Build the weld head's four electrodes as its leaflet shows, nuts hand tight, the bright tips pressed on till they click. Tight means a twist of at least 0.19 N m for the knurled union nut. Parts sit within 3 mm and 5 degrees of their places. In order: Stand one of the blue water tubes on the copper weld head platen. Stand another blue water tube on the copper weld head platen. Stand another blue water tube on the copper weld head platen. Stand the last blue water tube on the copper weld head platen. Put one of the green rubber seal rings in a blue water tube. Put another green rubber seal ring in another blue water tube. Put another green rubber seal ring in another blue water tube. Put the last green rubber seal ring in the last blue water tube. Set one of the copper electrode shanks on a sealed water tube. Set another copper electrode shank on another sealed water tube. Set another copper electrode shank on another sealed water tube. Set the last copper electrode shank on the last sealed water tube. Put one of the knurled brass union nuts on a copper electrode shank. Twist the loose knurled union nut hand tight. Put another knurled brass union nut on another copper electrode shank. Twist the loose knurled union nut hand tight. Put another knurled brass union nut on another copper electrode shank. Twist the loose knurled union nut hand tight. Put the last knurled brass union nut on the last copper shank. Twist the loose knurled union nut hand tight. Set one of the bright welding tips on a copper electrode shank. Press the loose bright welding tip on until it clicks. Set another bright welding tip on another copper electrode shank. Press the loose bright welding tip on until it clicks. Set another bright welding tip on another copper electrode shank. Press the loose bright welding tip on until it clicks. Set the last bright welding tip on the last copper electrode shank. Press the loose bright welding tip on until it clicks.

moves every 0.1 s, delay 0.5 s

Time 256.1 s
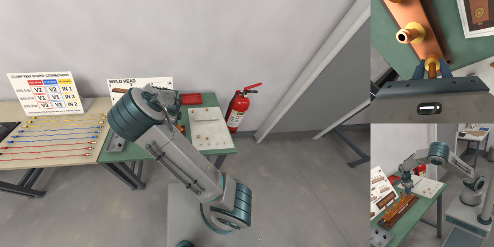C550 R488656377499600500544500590035e475554301 E498550

R500500500500443500500
R501500500500443500500e520488507
R500500500500444500500
R499500499500444500500
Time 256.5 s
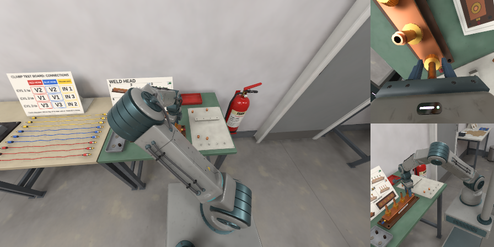C550 R488656377499600500527500596046e478552302 E498550

R500499500499443500500
R501500500499443500500e517493507
R500500500500444500500
R500500500500444500500
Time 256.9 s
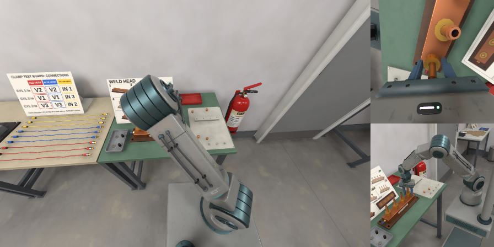C550 R488656377500600501437500578046e488545305 E498550

R500499500500444500500
R500500500500444500500
R500500500500443500500e514496507
R500500500500443500500
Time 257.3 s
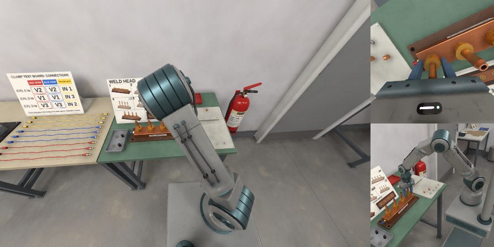C550 R488656377500600500401500515046e494542308 E498550

R500500500500444500500
R500500500500444500500
R500500500500443500500
R500500500500443500500
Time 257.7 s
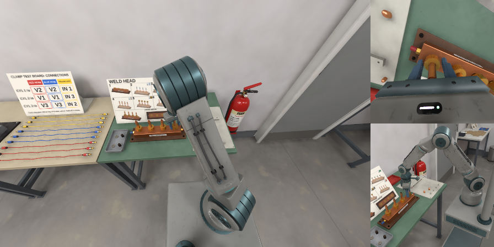C550 R488656377500600501429500430046e503539312 E498550

R500500500500444500500e512499505
R500499500500444500500
R500500499500444500500
R501500500500444500500
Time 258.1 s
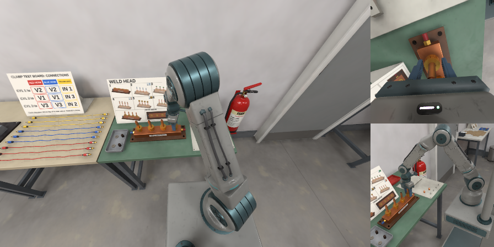C550 R488656377500600501495501400046e509539314 E498550

R501500500500443500500
R500500500500447500500
R500500500500467500500
R500500500500488500500
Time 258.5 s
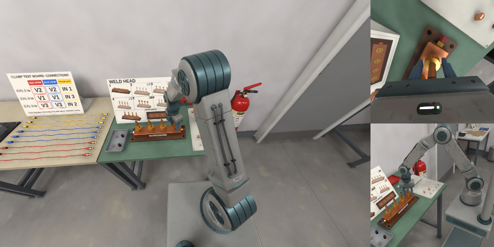C550 R488656377500600500578501437046e516538318 E498550

hold
hold
R500500500500524500460e490499495
R500500500500547500460
